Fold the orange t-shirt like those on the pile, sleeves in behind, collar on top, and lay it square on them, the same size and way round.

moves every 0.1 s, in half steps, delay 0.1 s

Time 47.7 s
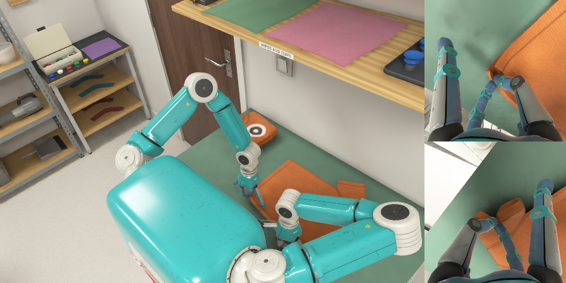C543 R527763396496600497578505562000t500495623i581500620m500507623r425500622e582684355 L501767453494600495578508562000t500507623i581500620m500494623r419500620e470653477

hold
hold
hold
hold
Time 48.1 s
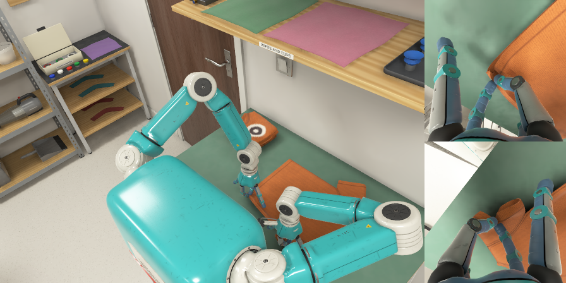C543 R527762396496600497578506562000t500495623i581500620m500507623r425500622e582683355 L501767453493600495578509562000t500507623i581500620m500494623r419500620e470654477

hold
hold
hold
hold
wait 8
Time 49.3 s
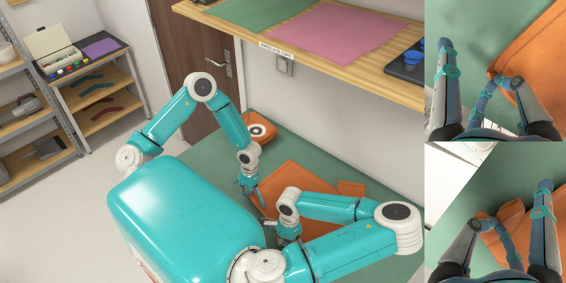C543 R527762396495600497578506562000t500495623i581500620m500507623r425500622e582683355 L501767453493600495578509562000t500507623i581500620m500494623r419500620e470654477

hold
hold
hold
hold
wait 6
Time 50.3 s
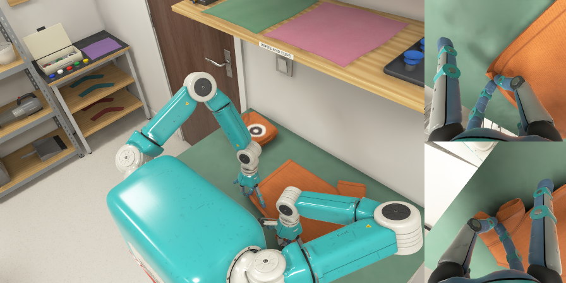C543 R527762396495600497578506562000t500495623i581500620m500507623r425500622e582683355 L501767453493600495578509562000t500507623i581500620m500494623r419500620e470654477

hold
hold
hold
hold
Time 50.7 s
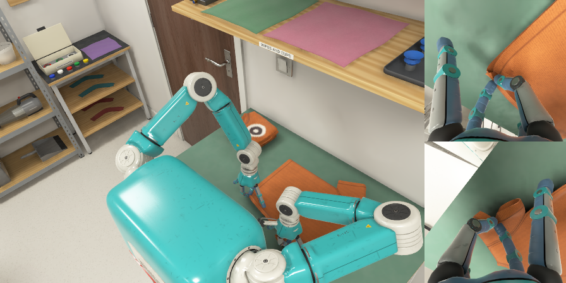C543 R527762396495600497578506562000t500495623i581500620m500507623r425500622e582683355 L501767453493600495578509562000t500507623i581500620m500494623r419500620e470654477

hold
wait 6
R500496500 L500496500
R503490506 L503492500499498501500
R509484511499502501500 L506490503499496504500
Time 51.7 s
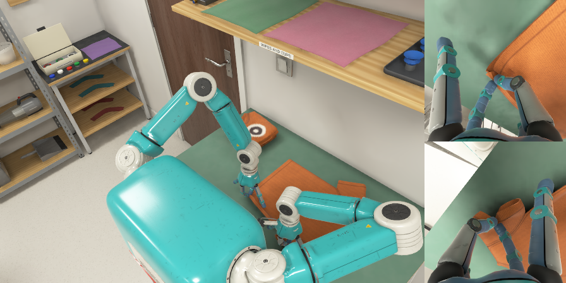C543 R527762396495600497578506562000t500495623i581500620m500507623r425500622e582683355 L502766453492600494578509562000t500507623i581500620m500494623r419500620e470654478

R512480511497502503500 L506490503497496506500
R513476509496500504500 L506490503496498504500
R515474511497500506500 L504490504496498504500
R515474514497500506500 L504490504497498506500
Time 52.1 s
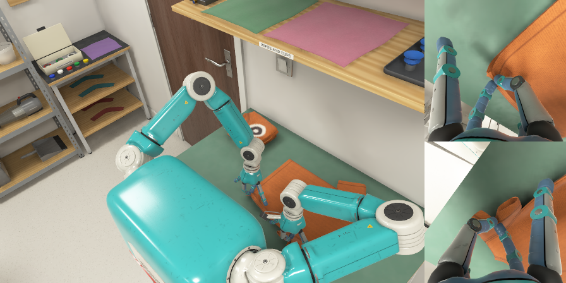C543 R530757399492600494578510562000t500495623i581500620m500507623r425500622e582680353 L503765454489599492576514564000t500507623i581500620m500494623r419500620e469655480

R519474515497500506500 L507490504496496507500
R521474516496500504500 L509490505495496509500
R523476519496500504500 L510490507496496507500
R526478521495500506500 L509492508496496507500
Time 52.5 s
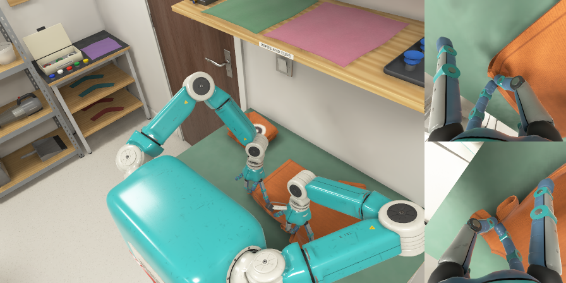C543 R535752402488599492578514561000t500495623i581500620m500507623r425500622e582678351 L505763455483598488573520565000t500507623i581500620m500494623r419500620e468658483

R531480523496500507500 L509492508495496509500
R531482526496500507500e499492501 L510492507495496509500
R531486526495500506500 L512494508496496507500
R532488527495500506500 L512496508495496509500
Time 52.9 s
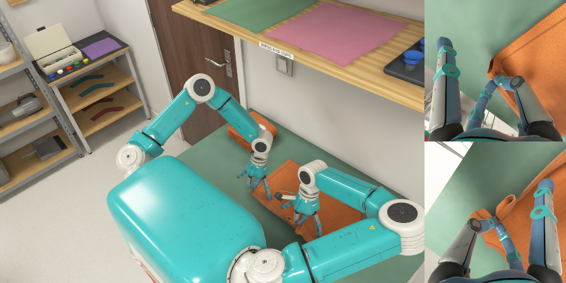C543 R542749408483598488577521561000t500495623i581500620m500507623r425500622e582677352 L507762457478596484570527566000t500507623i581500620m500494623r419500620e468662484

R537492528496500507500 L510496509495496509500
R537498528496500507500 L510498509496496510500
R535502527495500506500 L512498508496494510500
R534504525496500504500 L510500507495494509500
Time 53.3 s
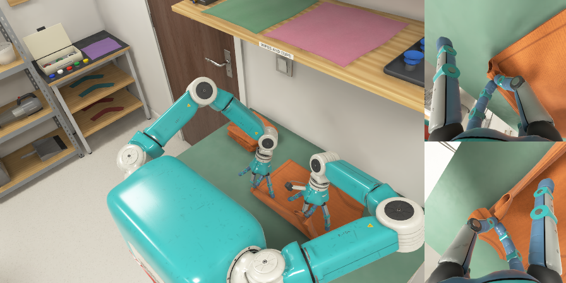C543 R549748413479597485576526560000t500495623i581500620m500507623r425500622e582679354 L509762459472594480566534567000t500507623i581500620m500494623r419500620e469665485

R532508524496500504500 L510500507496496507500
R531510526495500506500 L510502507496496507500
R529514524496500507500 L510502507495496509500
R526516521497500506500 L507502507496496510500
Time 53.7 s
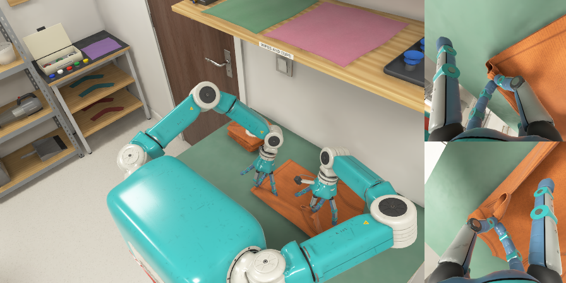C543 R556751419474595481574532559000t500495623i581500620m500507623r425500622e581682359 L512762461467591476561540568000t500507623i582500620m500494623r419500620e471670485

R523518516496500504500 L507504507498498509500
R522518515496500504500 L507504504496498507500
R519520515496500504500 L504506504496496507500
R515520514496500504500 L504504504499496507500
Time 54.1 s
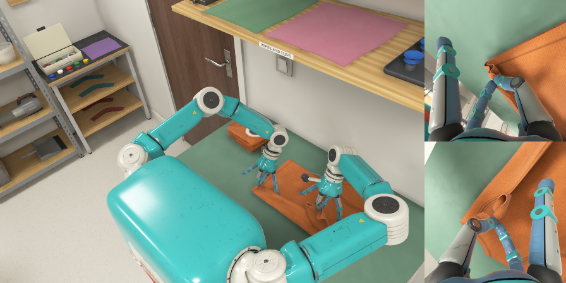C543 R561755423470593478573537558000t500495623i582500620m500507623r425500622e579687363 L513763462462588472557546568000t500507623i582500620m500494623r418500620e473675484

R510520509497500503500 L504504504499498507500
R510518507499500504500 L503504503497498506500
R509516505497500503500 L501504501497498506500
R506512505497500503500 L501502501499498504500
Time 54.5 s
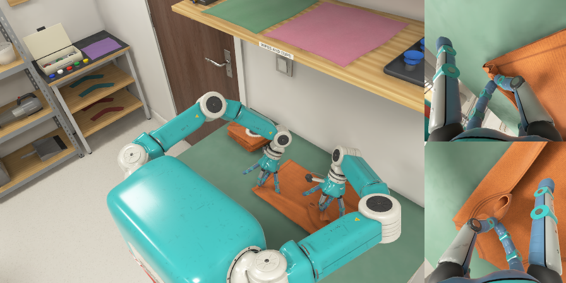C543 R564760425467591476571541557000t500495623i582500620m500507623r425500622e578693368 L514765463458585469552551569000t500507623i582500620m500494623r418500620e475681483

R503508503e495502509 L500500500
L500498500
L499498499500500500500
L499498499
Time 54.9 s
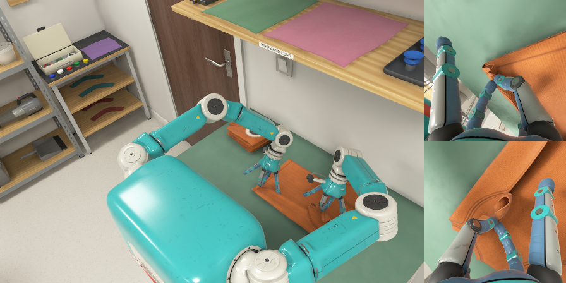C543 R564762425466591475571542557000t500495623i582500620m500507623r425500622e577693369 L514766463457585469552551569000t500507623i582500620m500494623r418500620e476682482

R499496499
hold
hold
hold
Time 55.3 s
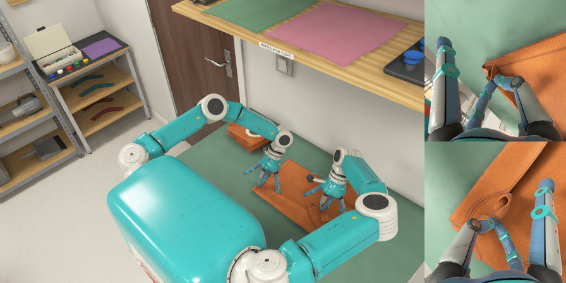C543 R564762425466591475571542557000t500495623i582500619m500507623r425500622e577693369 L514766463457585469552551569000t500507623i582500619m500494623r418500619e476682482

hold
hold
hold
hold
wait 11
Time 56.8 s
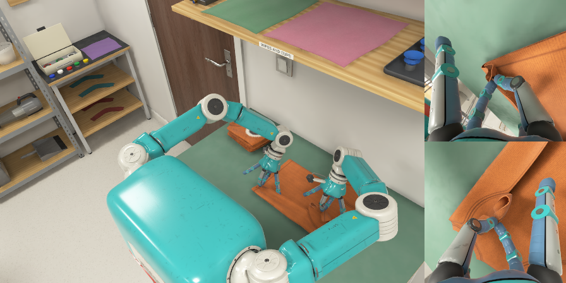C543 R564762425466591475571542557000t500495623i582500619m500507623r425500622e577693369 L514766463457585469552551569000t500507623i582500619m500494623r418500619e476682482

hold
hold
hold
hold
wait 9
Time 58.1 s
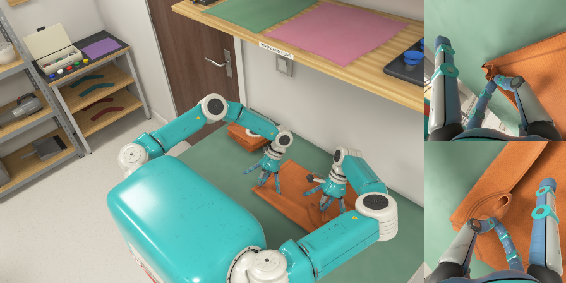C543 R564762425466591475571542557000t500495623i583500619m500507623r425500622e577693369 L514766463457585469552551569000t500507623i583500619m500494623r417500619e476682482

hold
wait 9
R499500499499500501500 L500498500
R497502497 L500500500499500501500
R496506499497500503500 L500502500
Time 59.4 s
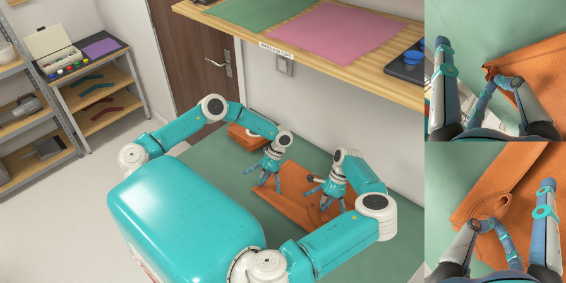C543 R564762425465590475571543556000t500495623i583500619m500507623r425500622e577693369 L515766463457584469551552569000t500507623i583500619m500495623r417500619e476682482

R497508497497500503500 L500502500499500501500
R496510496499500504500 L501502499499500501500
R496510496499500504500 L501504499499500501500
R494510497496500504500 L500504500497500503500
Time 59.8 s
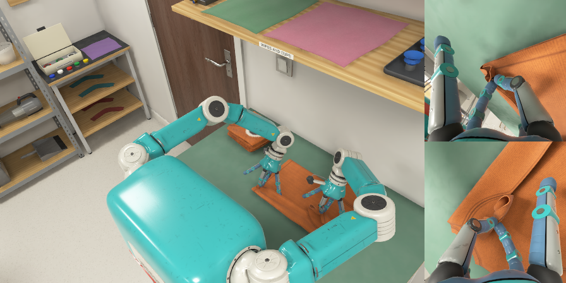C543 R564764425463589473569545556000t500495623i583500619m500507623r425500622e576695370 L515767463456584468551553568000t500507623i583500619m500495623r417500619e476684482

R494510497496500504500 L500502500
R494510497497500503500 L501502501499500501500
R496508496497500503500 L501502499499500501500
R496506496 L500502500499500501500
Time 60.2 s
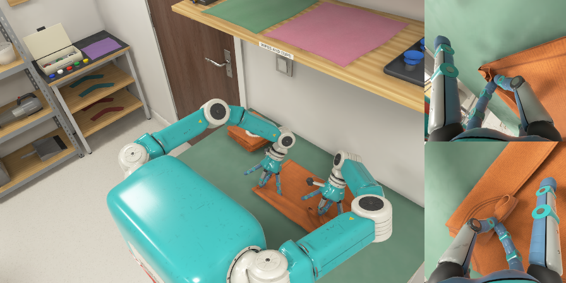C543 R563767424460587471568549554000t500495623i583500619m500507623r425500622e575698371 L515768464454582466549555567000t500507623i583500619m500495623r417500619e477687481

R497504497499500501500 L500500500
hold
L499498499
L499498499
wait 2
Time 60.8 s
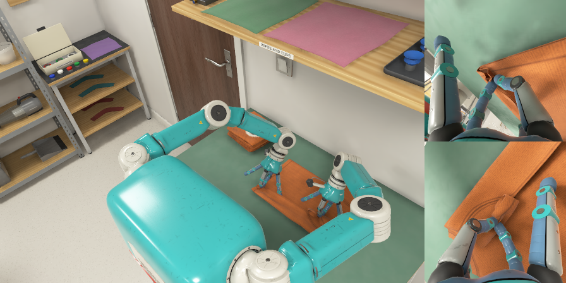C543 R562768424460587470568550554000t500495623i583500619m500507623r425500622e575699372 L515768464454582466549556567000t500507623i583500619m500495623r417500619e477688481

hold
hold
hold
R499498499
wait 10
R499496499501500499500t500529474m500461460 L499496499501500499500t500470474m500537460
R500494500503500497500t500519484i504500497m500471475r494500497 L499496499501500496500t500479483i504500497m500528475r496500497
R500494500504500496500t500499496i510500493m500494493r488500494 L499494499503502494500t500498495i510500493m500505493r490500493
R500494500504500496500t500486500i509500493m500511500r484500491 L499494499504502493500t500511499i509500493m500488500r491500493
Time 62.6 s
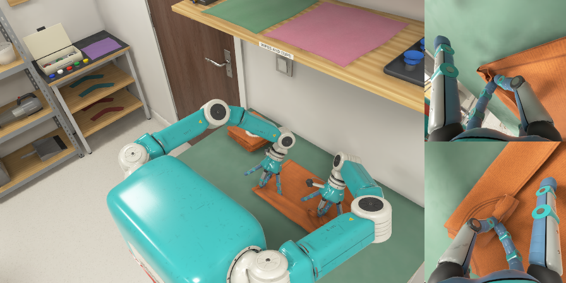C543 R562768424461588472568548555000t500494622i584500618m500506622r420500620e576698371 L515768464456583467551554567000t500507623i584500618m500494622r416500618e477686481

R501496499503500497500t500485501m500515501r488500492 L500496500505500494500t500512501m500486501
R501496501504500496500t500484502m500517502r490500492 L499496501504500496500t500514502m500484503
R501496501504500496500t500494501i504500497m500509502r493500494 L500496500503502494500t500506501i504500497m500492502r496500497
R501496501505500494500t500499500m500503500 L500496500505502491500t500501500
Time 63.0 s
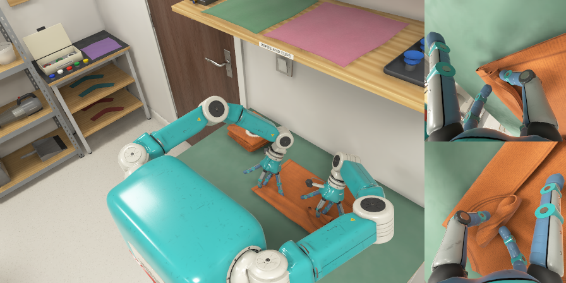C543 R563767425464590474570544556029t500478623i589500615m500521623r407500611e576697370 L516768464459586470554549568027t500521623i589500615m500481623r411500615e476683482

R504498504507500493500t500502500m500499500 L501496501507502490500m500501500
R507496504505500491500i503500497 L503496503507504490500i503500497m500501500r497500497
R509496505505500491500i503500497 L506498505505504488500t500499500i503500497r497500497
R512498508507500490500i503500497 L506498505505504488500i503500497r497500497
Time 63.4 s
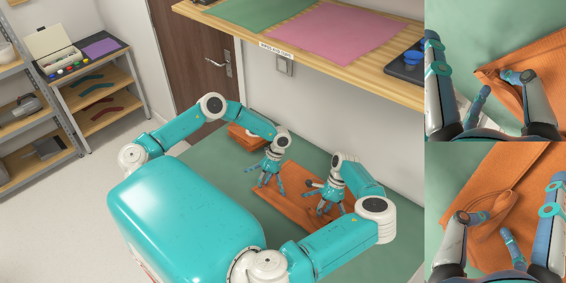C543 R565767426469593478572538558027t500480623i591500613m500520623r404500609e577696369 L517768465465590475559542569025t500519623i591500613m500481623r409500613e475680483

R513498509507500490500i505500496 L507496507507502490500i505500496r495500496
R513496512507500493500 L510496507507502490500
R515496514507500493500 L512498508507504490500
R516498512507500490500 L510498509507504490500
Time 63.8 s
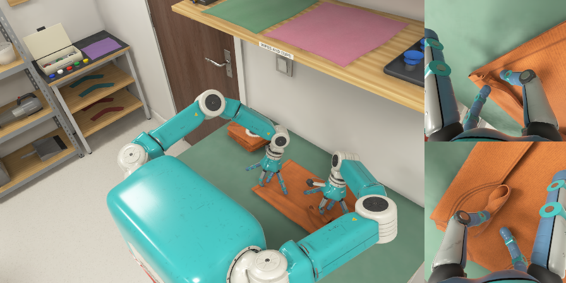C543 R568767429475595483574530560026t500480623i595500610m500520623r404500609e577695369 L519768467472594480563534569024t500519623i595500610m500481623r405500610e474677483

R516498512507500490500 L512496511507504490500
R516498512507500490500 L513496509505502488500
R513498512505500491500 L512498508505502488500
R513498512507500493500 L512498511507504490500
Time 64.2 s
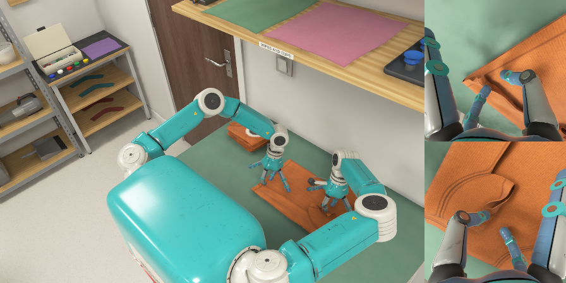C543 R572768432482598487576522561026t500480623i596500609m500520623r404500609e577694370 L522768469479597484567526569024t500519623i596500609m500481623r404500609e474675484

R513496509507500493500e500492500 L512496511507504490500
R514494508505500491500e499488501 L512494508507504490500
R510490509505500491500 L512490511505504491500
R510486509507500493500 L512488511505504491500
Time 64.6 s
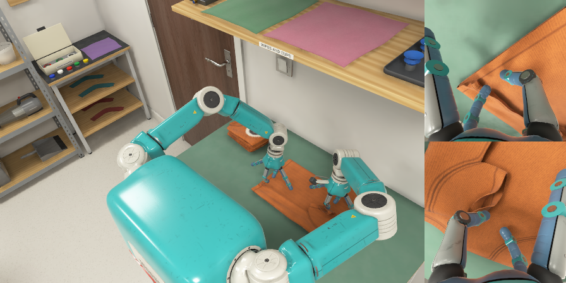C543 R575767434488599491577515562026t500480623i596500609m500520623r404500609e576692370 L525767472486598489571518568024t500519623i596500609m500481623r404500609e474673483

R512484508505500494500 L515484511505506491500
R513480509505500494500 L515480511505506491500
R510476509504500493500 L515474514505504491500
R510474509505500491500 L515472514505504491500
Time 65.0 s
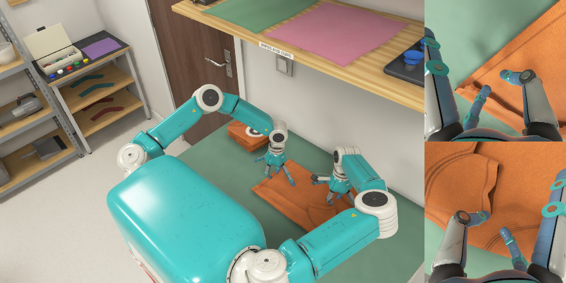C543 R578764437493600495578509562026t500480623i596500609m500520623r404500609e577690370 L529764475492599494574510566024t500519623i596500609m500481623r404500609e473671483

R510472509507500493500 L515470514505506491500
R512470508505500494500 L515470514507506493500
R512468508504500493500 L516468515507504493500
R510470507504500493500 L515470514505504491500
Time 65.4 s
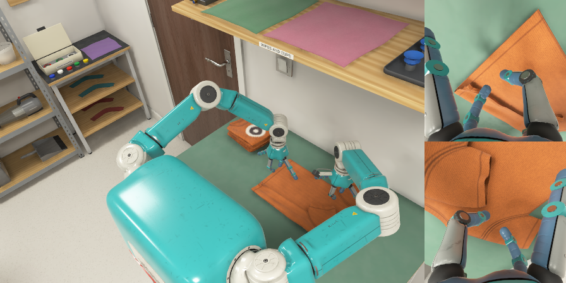C543 R581758439498600499578502562026t500480623i596500609m500520623r404500609e577687369 L533758478497600498577503564024t500519623i596500609m500481623r404500609e472667483

R504480504 L509480508
L501490501
hold
hold
R499496499 B504500504
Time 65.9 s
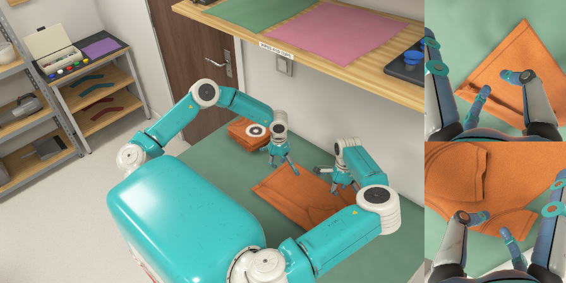C543 R582756439500600500578500562026t500480623i596500609m500520623r404500609e577685369 L534756479500600499578501563024t500519623i596500609m500481623r404500609e471666483

B514500513
L501500501 B522501522
B520501522
B511501511
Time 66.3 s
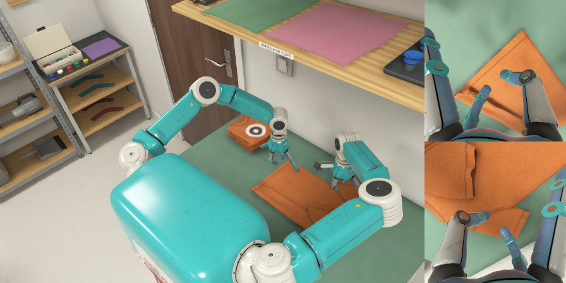C543 R584756450499600500575501566026t500480623i596500609m500520623r404500609e583685380 L534756487500600499575501566024t500519623i596500609m500481623r404500609e471666489

hold
hold
hold
hold
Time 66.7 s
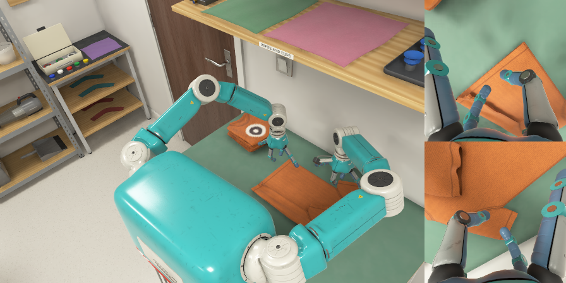C543 R584755451500600500575500567026t500480623i596500609m500520623r404500609e583685381 L534755488500600500574500567024t500519623i596500609m500481623r404500609e472666489

hold
hold
hold
hold
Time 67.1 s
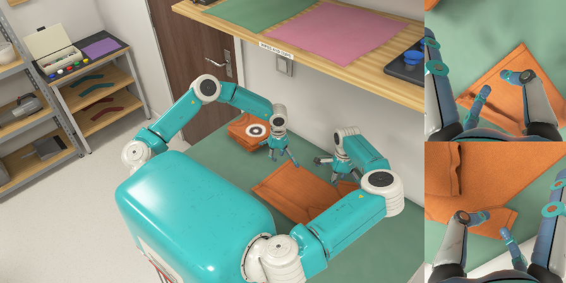C543 R584756451500600500575500566026t500480623i596500609m500520623r404500609e583685381 L535756488500600500575500567024t500519623i596500609m500481623r404500609e472666489

hold
R504500499t500499500m500501500 L504500499t500502500m500498500 B500500500
R510502501 L508502500
R517508503500502500500 L516508502500502500500
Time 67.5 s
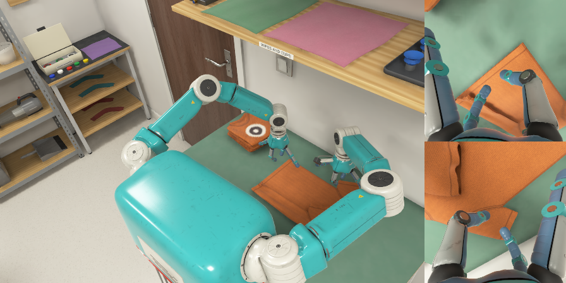C543 R585756451500600500575500566027t500480623i596500609m500520623r404500609e583686381 L535756489500600499575501567026t500519623i596500609m500481623r404500609e473667489

R520510503 L518510502
R524512504501502499500 L521512502501504499500
R525512506501502499500 L523512503
R525514506500504500500 L523514503500502500500
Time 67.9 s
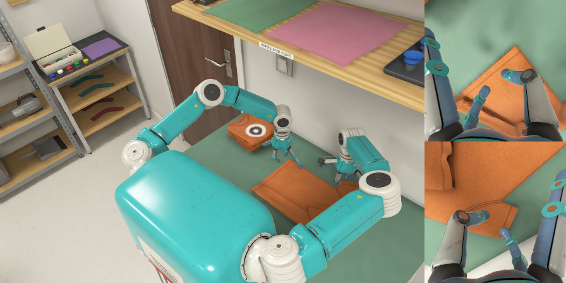C543 R590759453500600500576500565028t500479623i596500609m500521623r404500609e582689383 L540759489500600500576500565028t500521623i596500609m500479623r404500609e476672487

R527514504 L525514503500502500500
R528514506 L525514503501504499500
R525512506501502499500 L524512502
R524512504 L523512503501502499500
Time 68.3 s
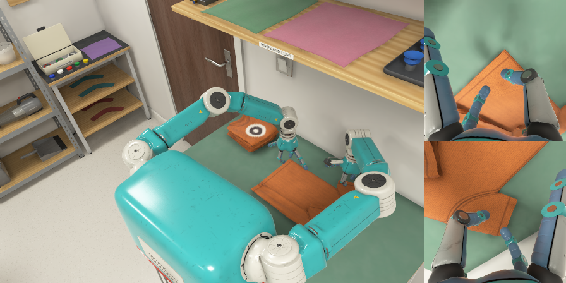C543 R596763454499600500577501564028t500479623i596500609m500521623r404500609e580693386 L545763490500600500577500564028t500521623i596500609m500479623r404500609e480680484

R521510504501502499500 L520510503500502500500
R517508503500502500500 L516508502500502500500
R513504502499502499500 L511506500
R507500501 L506502500
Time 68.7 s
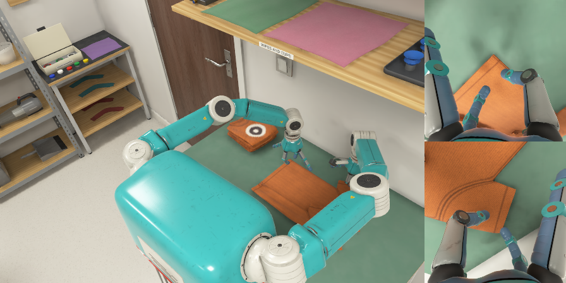C543 R600765455499600500578500563028t500479623i596500609m500521623r404500609e578695388 L549765491500600500578500563028t500521623i596500609m500479623r404500609e483686481

hold
hold
hold
R499502499 L497500500
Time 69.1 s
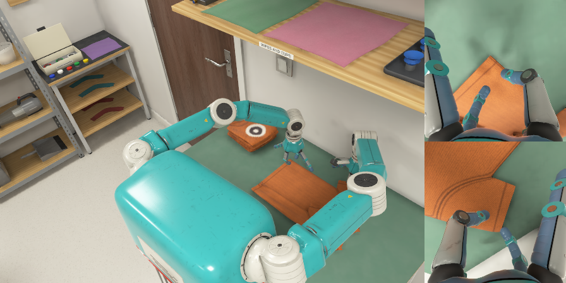C543 R601766455500600500578500562028t500479623i596500609m500521623r404500609e578696389 L550766491500600500578500563028t500521623i596500609m500479623r404500609e483686481

R500508500 L497508500501502499500
R499514501501500501500 L497514500
R499516501 L497514500
R499514499 L499512499
